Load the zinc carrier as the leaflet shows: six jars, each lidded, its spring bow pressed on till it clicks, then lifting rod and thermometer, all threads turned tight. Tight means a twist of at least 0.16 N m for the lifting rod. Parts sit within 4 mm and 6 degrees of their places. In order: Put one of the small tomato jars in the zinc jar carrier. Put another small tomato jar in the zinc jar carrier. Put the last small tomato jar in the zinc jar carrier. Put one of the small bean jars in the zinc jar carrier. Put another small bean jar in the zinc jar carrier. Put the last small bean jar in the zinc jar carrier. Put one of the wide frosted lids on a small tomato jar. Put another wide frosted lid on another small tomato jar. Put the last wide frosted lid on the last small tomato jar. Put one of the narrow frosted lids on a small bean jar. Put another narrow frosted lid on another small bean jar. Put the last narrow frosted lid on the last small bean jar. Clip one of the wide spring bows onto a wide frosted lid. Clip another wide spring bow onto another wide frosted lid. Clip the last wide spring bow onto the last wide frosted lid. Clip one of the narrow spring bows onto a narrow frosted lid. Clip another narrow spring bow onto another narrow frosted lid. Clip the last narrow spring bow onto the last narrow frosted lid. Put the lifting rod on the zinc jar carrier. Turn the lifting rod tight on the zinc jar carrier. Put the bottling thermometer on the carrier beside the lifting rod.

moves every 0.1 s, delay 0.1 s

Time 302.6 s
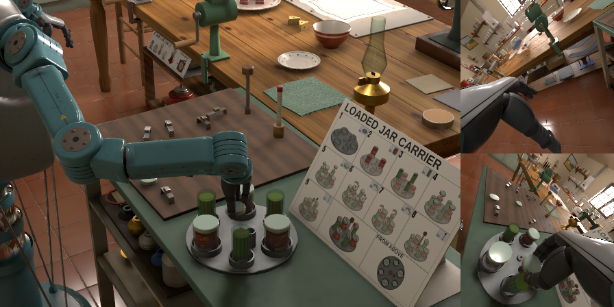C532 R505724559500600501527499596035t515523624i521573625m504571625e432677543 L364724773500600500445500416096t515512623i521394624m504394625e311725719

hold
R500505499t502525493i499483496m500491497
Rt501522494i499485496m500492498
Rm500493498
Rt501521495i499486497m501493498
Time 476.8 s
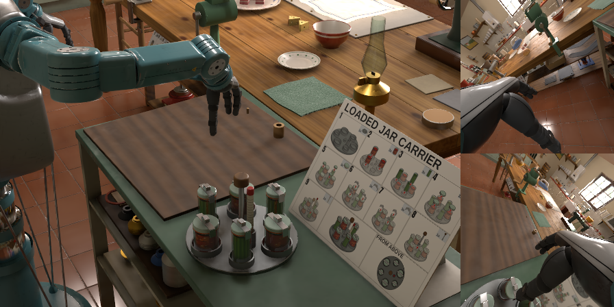C532 R494695611500600499536500593088t515495624i524598626m507598626e435637542 L364724773500600500445500416096t515512623i521394624m504394625e310724718

R483498541501489500500
R487498532500492500500
R490499524500495500500
R494499514501497501500
R497500506
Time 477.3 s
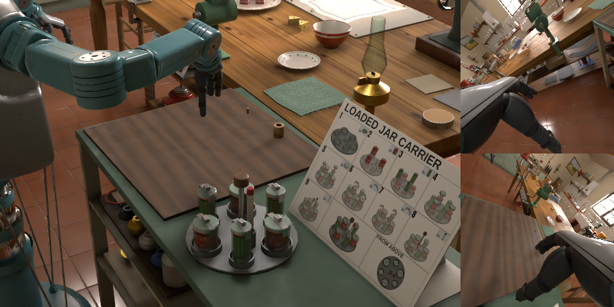C532 R487694628500600499522500598088t515495624i524598626m507598626e442642546 L364724773500600500445500416096t515512623i521394624m504394625e310724718

hold
R500500500
hold
hold
hold
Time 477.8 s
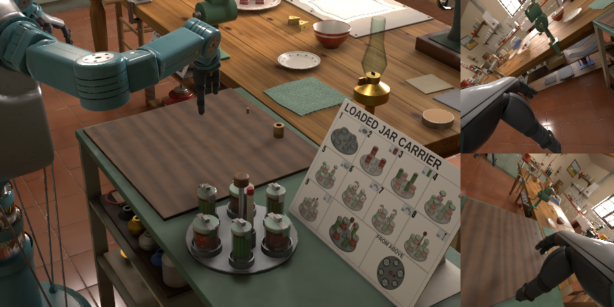C532 R486694630499600501521500598088t515495624i524598626m507598626e443642547 L364724773500600500445500416096t515512623i521394624m504394625e310724718

hold
hold
hold
hold
hold
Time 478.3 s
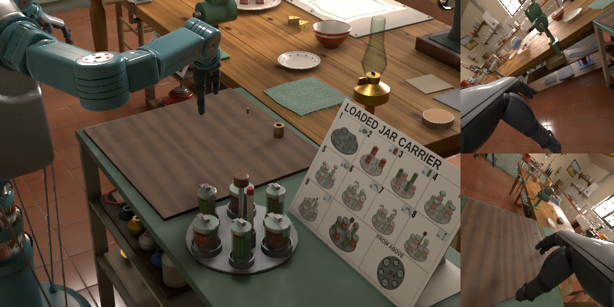C532 R486694629499600501521500598088t515495624i524598626m507598626e443642547 L364724773500600500445500416096t515512623i521394624m504394625e310724718

done
